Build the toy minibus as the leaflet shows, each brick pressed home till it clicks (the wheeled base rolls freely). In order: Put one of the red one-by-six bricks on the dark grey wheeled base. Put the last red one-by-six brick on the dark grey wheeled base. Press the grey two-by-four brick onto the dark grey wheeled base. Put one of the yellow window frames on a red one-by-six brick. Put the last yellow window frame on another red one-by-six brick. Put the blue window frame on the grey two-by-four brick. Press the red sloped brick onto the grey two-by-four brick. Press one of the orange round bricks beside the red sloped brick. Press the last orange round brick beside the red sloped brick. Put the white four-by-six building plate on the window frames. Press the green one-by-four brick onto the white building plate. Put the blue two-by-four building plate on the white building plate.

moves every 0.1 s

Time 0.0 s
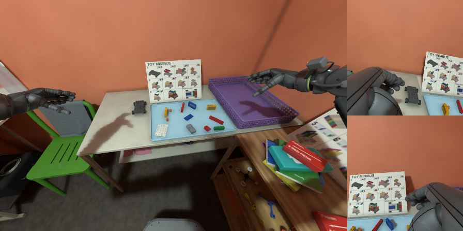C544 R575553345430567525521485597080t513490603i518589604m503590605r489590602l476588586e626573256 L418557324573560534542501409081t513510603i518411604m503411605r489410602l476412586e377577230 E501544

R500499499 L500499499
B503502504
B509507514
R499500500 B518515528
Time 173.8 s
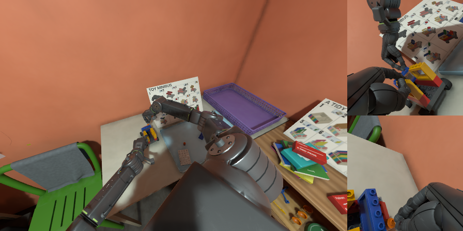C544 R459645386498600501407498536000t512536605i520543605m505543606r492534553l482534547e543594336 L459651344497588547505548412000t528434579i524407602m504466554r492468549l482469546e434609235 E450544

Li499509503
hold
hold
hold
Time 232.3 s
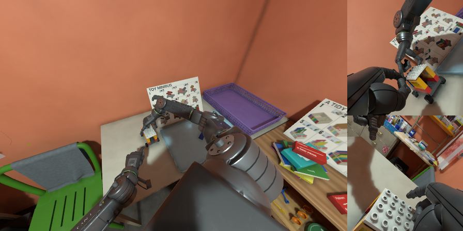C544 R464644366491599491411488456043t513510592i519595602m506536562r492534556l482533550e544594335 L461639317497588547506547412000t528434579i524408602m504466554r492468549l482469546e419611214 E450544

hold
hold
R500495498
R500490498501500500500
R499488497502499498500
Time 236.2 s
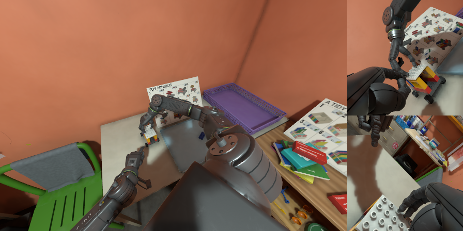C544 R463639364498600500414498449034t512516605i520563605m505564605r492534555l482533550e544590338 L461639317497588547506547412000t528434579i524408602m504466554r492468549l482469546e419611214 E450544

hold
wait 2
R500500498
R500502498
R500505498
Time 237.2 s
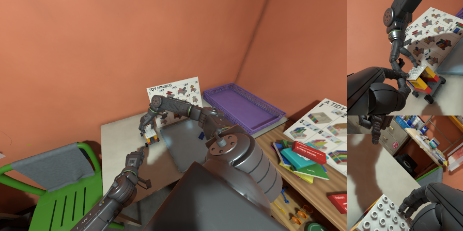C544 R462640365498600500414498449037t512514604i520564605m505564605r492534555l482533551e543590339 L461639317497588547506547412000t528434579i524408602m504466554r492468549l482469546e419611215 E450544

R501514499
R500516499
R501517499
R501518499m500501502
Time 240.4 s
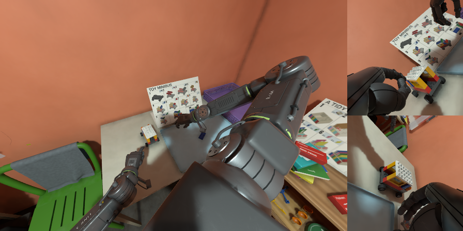C544 R517632363494595531401490511022t512522605i520556605m505556605r492534555l482533550e585538325 L461639317497588547506547412000t528434579i524408602m504466554r492468549l482469546e419611214 E450544

R577503496503527501500e532490460
R575504496501526501500e528492461
R574505496498526501500e526496461
R574506497497526501500e525500460
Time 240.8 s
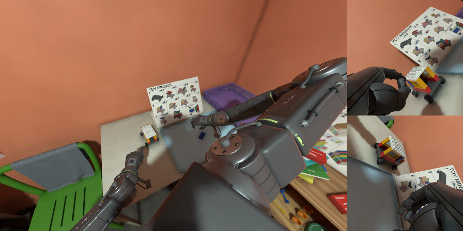C544 R541633363502595533409489539022t512522605i520556605m505556605r492534555l482533550e595535313 L461639317497588547506547412000t528434579i524408602m504466554r492468549l482469546e419611214 E450544

R573507498495526502500e525506458
R572508498494525503500e527517452
R572509498493525504500e530537438
R571511498492525505500e529553430
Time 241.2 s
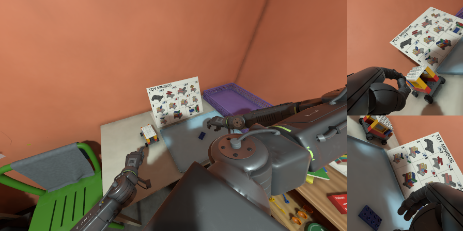C544 R564636362507596525423489563022t512522605i520556605m505556605r492534555l482533550e604539297 L461639317497588547506547412000t528434579i524408602m504466554r492468549l482469546e419611214 E450544

R569515496491525506500e522559434
R566518495490524508500e511557449
R564521496490523509500
R564525497490522509500
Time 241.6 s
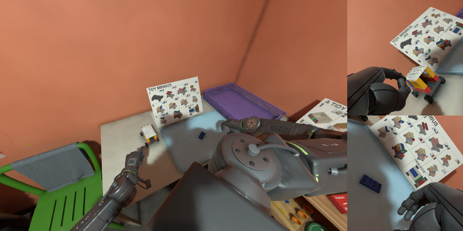C544 R586642362504599513443491582022t512522605i520556605m505556605r492534555l482533550e609557278 L460639317497588547506547412000t528434579i524408602m504466554r492468549l482469546e418611215 E450544

R560530498491521508500
R551534498493518507500
R538535498496514504500
R523531499498508502500
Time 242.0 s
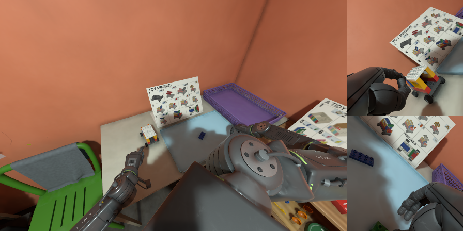C544 R601653361497600505460494592022t512522605i520556605m505556605r492534555l482533550e607571275 L460639317497588547506547412000t528434579i524408602m504466554r492468549l482469546e418611214 E450544

R511524499499504500500
hold
hold
R501501500
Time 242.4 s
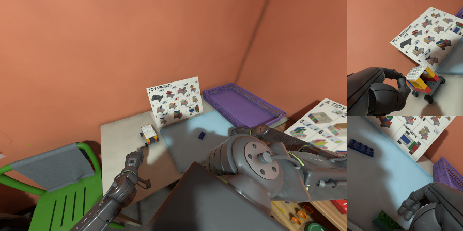C544 R603657361497600505462495592022t512522605i520556605m505556605r492534555l482533550e606576276 L460639317497588547506547412000t528434579i524408602m504466554r492468549l482469546e418611214 E450544

hold
hold
hold
R499505501
R498511502501501499500
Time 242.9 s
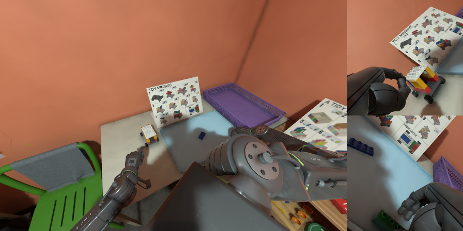C544 R603658361498600505462495592022t512522605i520556605m505556605r492534555l482533550e606576276 L460639317497588547506547412000t528434579i524408602m504466554r492468549l482469546e418611214 E450544

R498515502
R498515501
R499510500
hold
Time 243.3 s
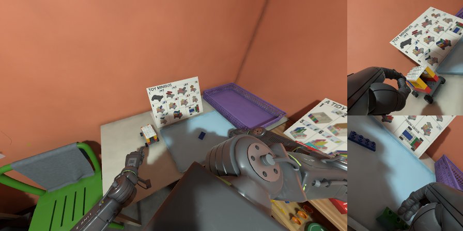C544 R602663362498600505463494593022t512522605i520556605m505556605r492534555l482533550e604580277 L460639317497588547506547412000t528434579i524408602m504466554r492468549l482469546e418611214 E450544

hold
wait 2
Rt500506500i500495500m500495500
hold
Rt500506500i500494500m500495500
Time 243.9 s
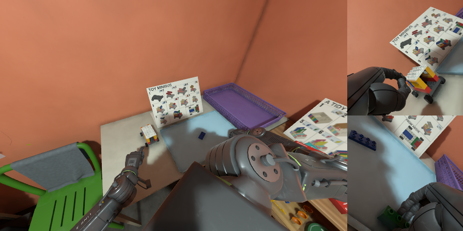C544 R602663362498600505463494593015t512526605i520553606m505553605r492534555l482533550e604580277 L460639317497588547506547412000t528434579i524408602m504466554r492468549l482469546e419611214 E450544

Rt500506500i500494500m500495500
Rt500503499i500498499m500499499
Rt501508497i499497498m500497498r500500499l500500499
Rt501513495i499495497m500496497r500500497l500500498
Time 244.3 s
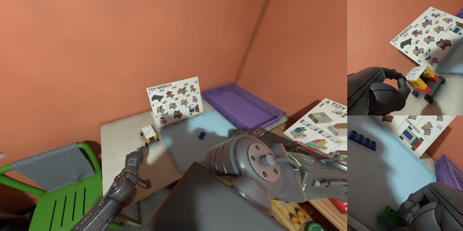C544 R602663362498600505463494593012t512526605i520551605m505552605r492534555l482533550e604580277 L461639317497588547506547412000t528434579i524408602m504466554r492468549l482469546e419611214 E450544

Rm500495498l501500498
R500498499t501512496l501500498
R500496499r500500498l501501498
R500493499m500494498r500500498
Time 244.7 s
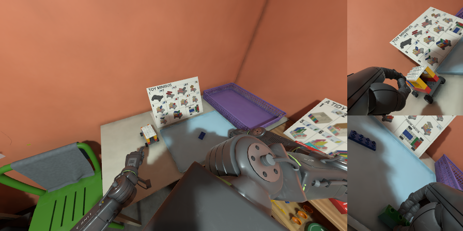C544 R602663362498600505463494593011t512528604i520552605m505552605r492534552l483533547e604580277 L461639317497588547506547412000t528434579i524408602m504466554r492468549l482469546e418611214 E450544

R500491499r500500498l500500498
R500490499
R499490499r500500498l500500498
R499492499
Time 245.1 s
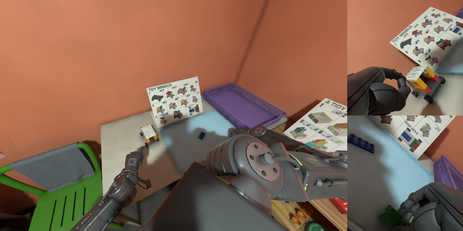C544 R602660362498600505463494593011t512528604i520552605m506552605r492533550l482533545e605578277 L460639317497588547506547412000t528434579i524408602m504466554r492468549l482469546e419611214 E450544

hold
Rt502511497r500501498l500501498
hold
R500499499
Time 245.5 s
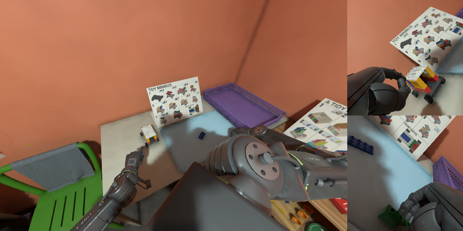C544 R602659362498600505463494593011t513528604i520552605m506552605r492534548l482534543e606577277 L460639317497588547506547412000t528434579i524408602m504466554r492468549l482469546e419611214 E450544

hold
Rr499501499l500501500
hold
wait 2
Re498507497
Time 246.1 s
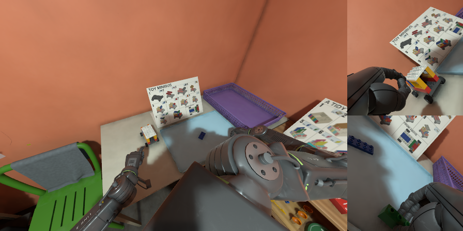C544 R602659362498600505463494593011t513528604i520552605m506552605r491535547l482535543e606577277 L460639317497588547506547412000t528434579i524408602m504466554r492468549l482469546e419611214 E450544

Re496512495
R497491499
R493480499
R481469501501499499500e510465502
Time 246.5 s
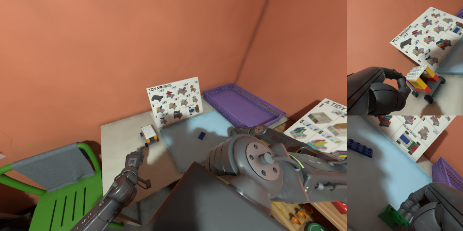C544 R601656362499600506463494593011t513528604i520552605m506552605r491535547l482535543e605578275 L460640317497588547506547412000t528434579i524408602m504466554r492468549l482469546e419611214 E450544

R466462502502498498500
R456465502502498498500
R453472502502498499500e504440530
R453480501502498500500e500466520
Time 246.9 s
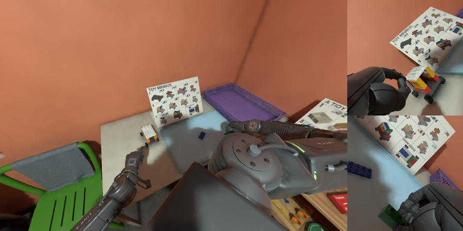C544 R589645363502600508461493592011t513528604i520552605m506552605r491535547l482535543e609559280 L461639317497588547506547412000t528434579i524408602m504466554r492468549l482469546e419611214 E450544

R451484500502497500500e500501499
R444483502504498500500
R437482503505498499500
R433482505505498499500
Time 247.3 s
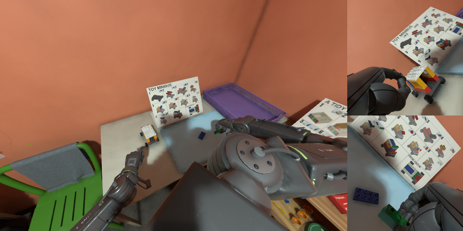C544 R571641364501599511458491590011t513528604i520552605m506551605r491535547l482535543e608564278 L460639317497588547506547412000t528434579i524408602m504466554r492468549l482469546e418611215 E450544

R431483506505498499500
R430486506504498500500e486545512
R429488506504498501500
R428489505503497502500
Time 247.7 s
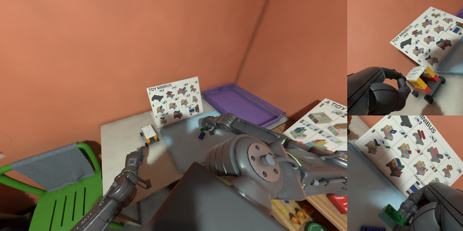C544 R549637366501599515456487589011t513528604i520552605m506551605r491535547l482535543e605579280 L461640317497588547506547412000t528434579i524408602m504466554r492468549l482469546e419611214 E450544

R428489505503497502500
R428491505502497502500e477530540
R433492504501498503500
R449493505e482509539
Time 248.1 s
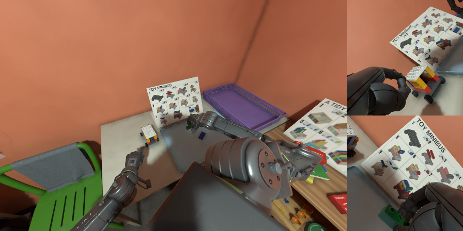C544 R527635368499599517454485588011t513528604i520552605m506551605r491535547l482535543e598589291 L461640317497588547506547412000t528434579i524408602m504466554r492468549l482469546e419611214 E450544

R465492505501500501500t500512496i499495499r500501500e496454558
R469496501500498501500e497430567
R468499498499497502500e491437562
R465501498e482461550
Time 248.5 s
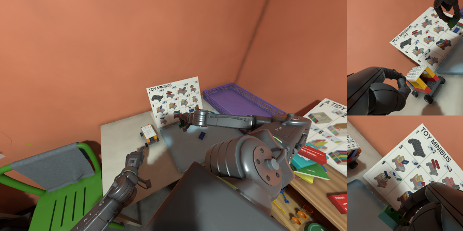C544 R517633369498599517453484587011t513528604i520552605m506552605r491536547l482535543e596574310 L461639317497588547506547412000t528434579i524408602m504466554r492468549l482469546e419611214 E450544

R457499501498498502500e467462556
R447498503498498501500e450454567
R436497504497498501500e433450571
R429499504496498500500e424459564 Le500500501
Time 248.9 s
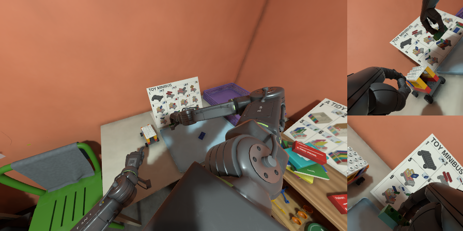C544 R500633370496599514452486586011t513528604i520552605m506552605r491536547l482535543e583561329 L461639317497588547506547412000t528434579i524408602m504466554r492468549l482469546e419611214 E450544

R426499504495498500500e422474552 Le500500501
R425500503495497499500e424489540 Le500500500
R425502502495497499500e428500530 Le500500500
R427503503495497498500e428503523
